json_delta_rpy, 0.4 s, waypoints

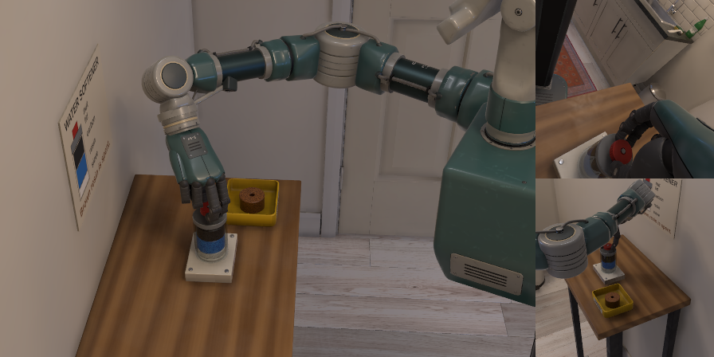R 519 100 123, 0 -1 -100, -83 56 0, 22, tips 14 29 124, 24 66 124, 6 66 124, -10 40 64, -21 39 58. Base. Camera -75 1007 985, 38 -71 -60, -88 -47 0

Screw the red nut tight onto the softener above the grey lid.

{"arm": {"position": {"x": -0.2, "y": -0.5, "z": 1.0}, "rotation": {"roll": 0.5, "pitch": -0.4, "yaw": -49.7}, "grip": 0.07, "thumb": {"thumb_x": 4.7, "thumb_y": 27.5, "thumb_z": -10.1}, "index": {"index_x": -2.6, "index_y": -12.3, "index_z": -2.9}, "middle": {"middle_x": 0.1, "middle_y": -12.8, "middle_z": -4.0}, "ring": {"ring_x": 0.1, "ring_y": -0.1, "ring_z": -4.5}, "little": {"little_x": 1.0, "little_y": 0.0, "little_z": -3.0}}}
